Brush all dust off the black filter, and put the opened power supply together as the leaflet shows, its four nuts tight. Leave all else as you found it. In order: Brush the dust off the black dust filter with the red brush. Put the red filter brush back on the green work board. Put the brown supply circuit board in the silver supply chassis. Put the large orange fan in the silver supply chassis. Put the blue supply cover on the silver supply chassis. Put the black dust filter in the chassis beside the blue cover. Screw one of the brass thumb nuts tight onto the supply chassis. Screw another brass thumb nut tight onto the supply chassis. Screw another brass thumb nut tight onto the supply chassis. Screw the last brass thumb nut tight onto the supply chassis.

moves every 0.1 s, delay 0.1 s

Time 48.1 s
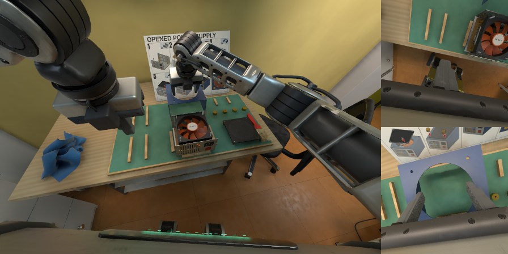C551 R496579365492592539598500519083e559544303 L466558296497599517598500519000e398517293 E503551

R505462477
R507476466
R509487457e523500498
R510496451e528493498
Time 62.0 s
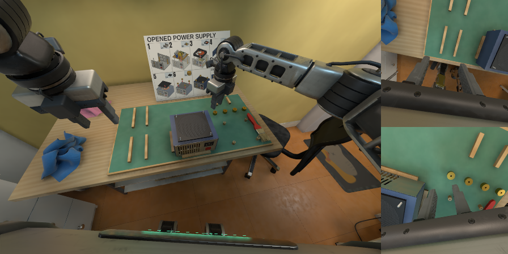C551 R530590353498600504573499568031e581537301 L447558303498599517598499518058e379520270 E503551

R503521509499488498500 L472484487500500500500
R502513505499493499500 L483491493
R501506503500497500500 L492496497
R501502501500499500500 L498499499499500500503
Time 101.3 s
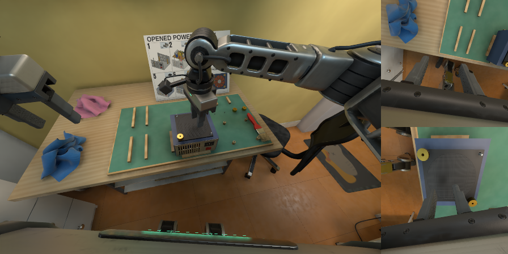C551 R508578321500600500460500592032e579528302 L432550296498599516598499518061e374521255 E503551

R539502534500480499500
R539502534500480499500
R538504534500480500500
R538507534500480500500
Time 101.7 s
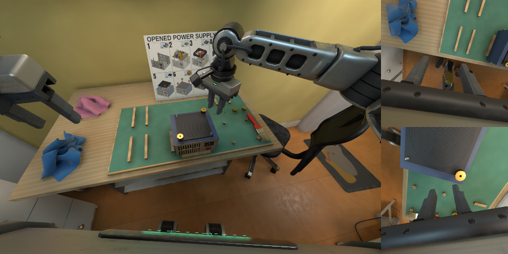C551 R526579337500600500433500574032e587528299 L432550296498599516598499518061e374521255 E503551

R536515532500480500500
R533522529501480500500
R531529527501480500500
R530532526501481499500
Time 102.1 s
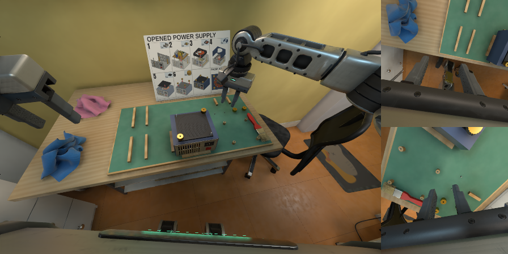C551 R542585351499600500415500552032e591530297 L432550296498599516598499518061e374521255 E503551

R527532524500482499500
R523528521500483500500
R517520515501488500500
R511512510501492500500
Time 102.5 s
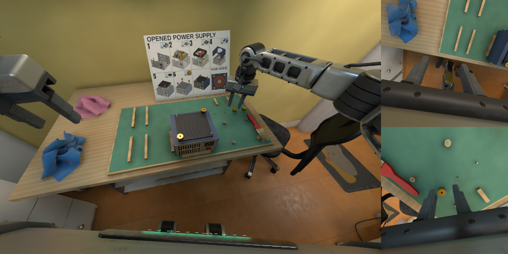C551 R552596360500600499405500531032e588536298 L432550296498599516598500518061e374521255 E503551

R505506504
hold
hold
hold
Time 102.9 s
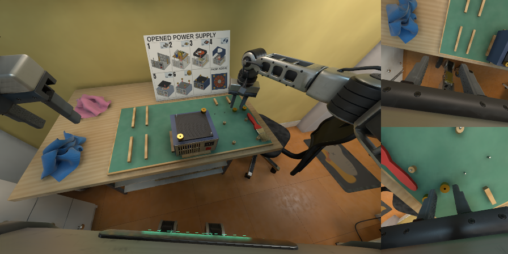C551 R557601363500600500402500521032e587537298 L432550296498599516598500518061e374521255 E503551

R500502501
R500505501
R499510500
R499513500
R500511500
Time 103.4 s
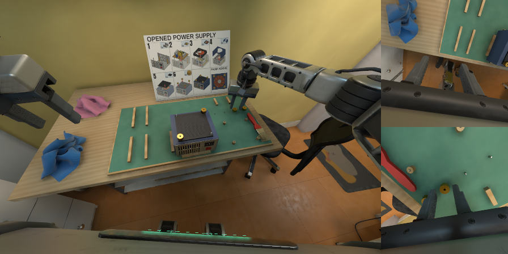C551 R557603363500600500402500522032e587538298 L432550296498599516598500518061e374521255 E503551

R500508500
hold
hold
hold
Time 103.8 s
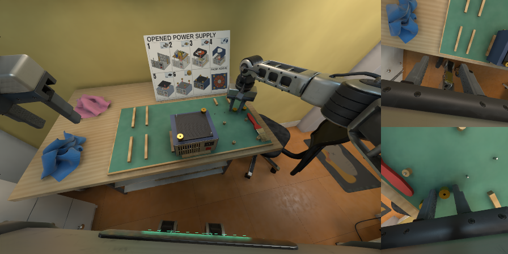C551 R556607363500600500402500522032e586540298 L432550296498599516598500518061e374521255 E503551

R500500500500500500468
hold
hold
hold
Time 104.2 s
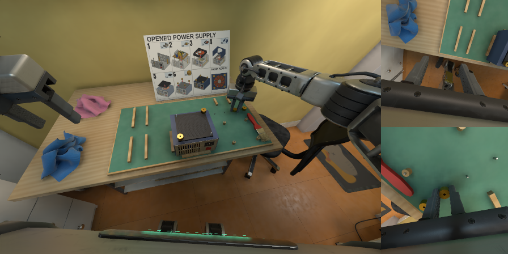C551 R556607363500600500402500522019e586540298 L432550296498599516598500518061e374521255 E503551

R500498500
R500494500
R499485499500498500500
R497475499500496500500
R494465497500492500500
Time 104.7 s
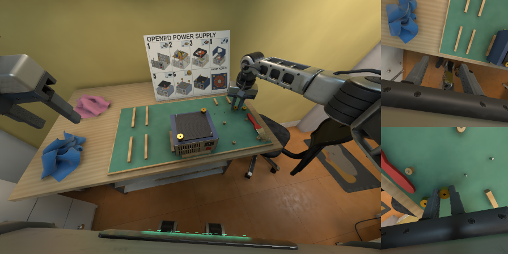C551 R556603363500600500402500520019e587538298 L432550296498599516598500518061e374521255 E503551

R490458496500488500500
R486456494500484500500
R482458492500483500500
R476466489499482500500
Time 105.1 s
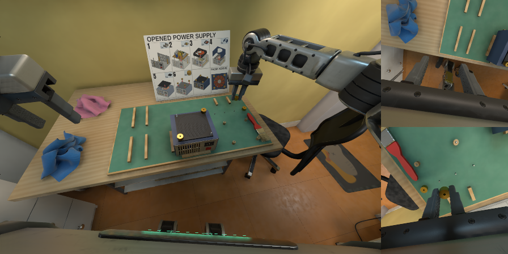C551 R551585361500600501400500501019e588531299 L432550296498599516598500518061e374521255 E503551

R467478486499482500500
R460489484500482500500
R455496482500482500500
R453499481500481500500
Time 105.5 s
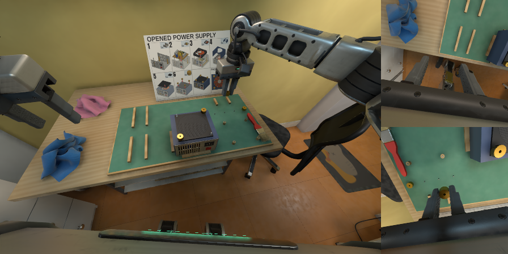C551 R537577355500600500403500475019e585526300 L432550296498599516598500518061e374521255 E503551

R452500480500482500500
R453501480500482500500
R453501480500482500500
R453500480499482500500
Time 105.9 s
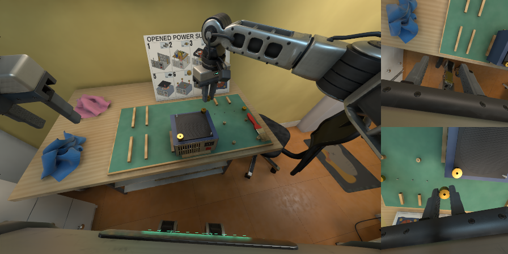C551 R517577347500600500414501450019e576526303 L432550296497599516598500518061e374521255 E503551

R452500480499482501500
R454500482500483501500
R458500483501484501500
R467500486500487500500
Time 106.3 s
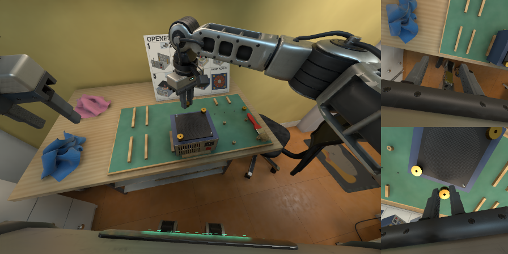C551 R497577339500600500429500429019e562526305 L432550296497599516598500518061e374521255 E503551

R477500490500491500500
R488500495500495500500
R496500499
hold
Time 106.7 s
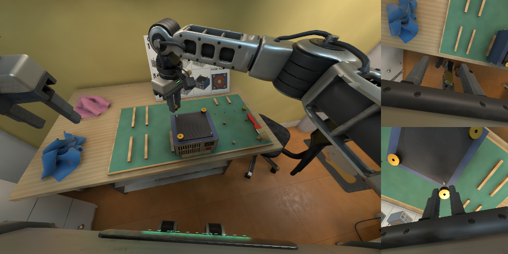C551 R488577335500600500438500421019e554526306 L432550296498599516598500518061e374521255 E503551

hold
R501502499
R502504498
R502507498
R502509499
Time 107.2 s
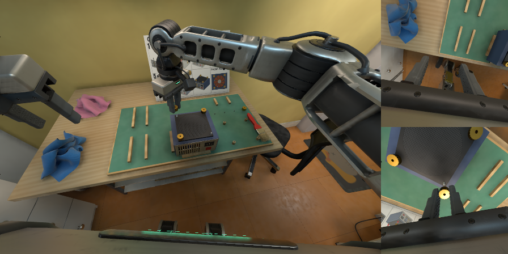C551 R489578335500600500438500421019e554526306 L432550296498599516598500518061e374521255 E503551

R501510499
R501509500
R501508500
R500507500
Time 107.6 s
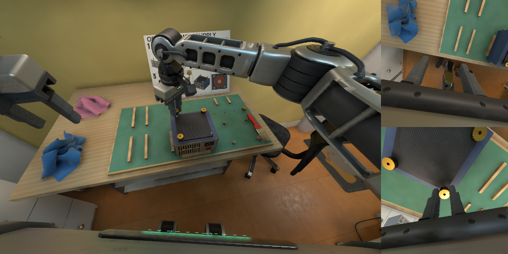C551 R489581335500600500438500421019e555528306 L432550296498599516598500518061e374521255 E503551

R500505500
R500503500500503500500
R500501500500522500500
R500501500500540500500
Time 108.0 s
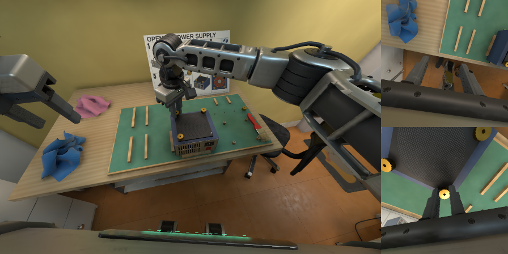C551 R489584335500600500438500422019e555530305 L432550296498599516598500518061e374521255 E503551

R500500500500532500500
hold
hold
R500500500500500500500
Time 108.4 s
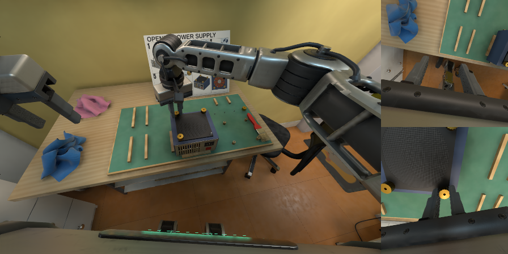C551 R489584335500600500412500452019e555530305 L432550296498599516598500518061e374521255 E503551

hold
R500500500500500500510
R500500500500500500505
hold
R501501501
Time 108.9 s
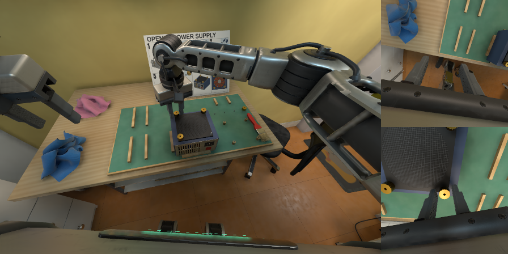C551 R489584335500600500412500452024e555530305 L432550296498599516598500518061e374521255 E503551

R502502502
R499502507500498500500
R495501512500497500500
R498500514500497500500
